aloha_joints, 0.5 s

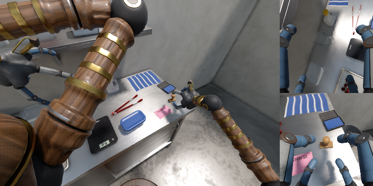R joints 60 45 -84 122 36 -68 152, 735 -114 116, 65 40 -64, -1 -84 -54, 84, tips 0 -52 179, 52 0 179, 0 52 179, -52 0 179. L joints -18 114 59 146 -96 -108 -27, 390 497 430, 62 9 -78, 20 -98 4, 195, tips 0 110 179, 110 0 179, 0 -110 179, -110 0 179. Torso joints 378. Camera 115 20 725, 68 18 -71, 26 -97 0
[-0.314, 1.982, 1.022, 2.554, -1.674, -1.884, -0.479, 1.00, 0.000, 0.110, 0.179, 0.110, 0.000, 0.179, 0.000, -0.110, 0.179, -0.110, 0.000, 0.179, 1.054, 0.780, -1.463, 2.124, 0.633, -1.180, 2.657, 0.43, 0.000, -0.052, 0.179, 0.052, 0.000, 0.179, 0.000, 0.052, 0.179, -0.052, 0.000, 0.179, 0.378]

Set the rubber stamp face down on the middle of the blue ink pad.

[-0.314, 1.982, 1.022, 2.554, -1.674, -1.884, -0.479, 1.00, 0.000, 0.110, 0.179, 0.110, 0.000, 0.179, 0.000, -0.110, 0.179, -0.110, 0.000, 0.179, 0.977, 0.770, -1.458, 2.008, 0.599, -1.107, 2.648, 0.29, 0.000, -0.037, 0.179, 0.039, 0.000, 0.179, 0.000, 0.039, 0.179, -0.039, 0.000, 0.179, 0.378]
